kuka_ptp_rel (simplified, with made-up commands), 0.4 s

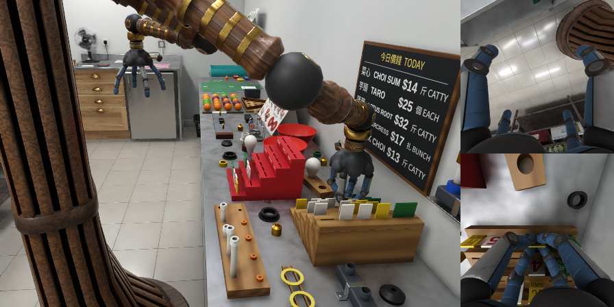R joints 56 58 -100 72 60 -72 93, 697 -411 59, 0 0 -100, 35 -94 0, 10, tips 0 -14 179, 13 -1 180, 0 16 179, -15 1 179. L joints -23 63 109 139 -58 -98 -28, 299 503 278, 0 0 -100, 0 -100 0, 195, tips 0 110 179, 110 0 179, 0 -110 179, -110 0 179. Torso joints 619. Base. Camera -86 -1006 602, 46 79 -39, 87 -50 2

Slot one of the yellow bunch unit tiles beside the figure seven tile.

R: PTP_REL {A1 0.87, A2 0.69, A3 0.42, A4 2.29, A5 0.03, A6 -1.58, A7 0.80}
R: GRIP(0.0)
R: SET_thumb({thumb_x 0.0, thumb_y 8.1, thumb_z -4.8})
R: SET_index({index_x -10.7, index_y 0.8, index_z -6.8})
R: SET_middle({middle_x 0.5, middle_y -11.0, middle_z -6.8})
R: SET_ring({ring_x 10.7, ring_y -0.2, ring_z -7.0})
